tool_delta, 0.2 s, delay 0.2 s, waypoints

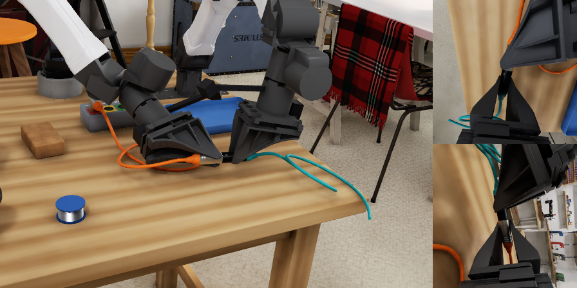R 35 427 798, 63 36 -69, 11 -92 -38, 20. L 69 424 808, -17 98 -10, -29 5 96, 18. Camera 484, 4 45 89, 100 -9 0

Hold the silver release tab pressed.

R500502500499500501496 L500500498500500499490
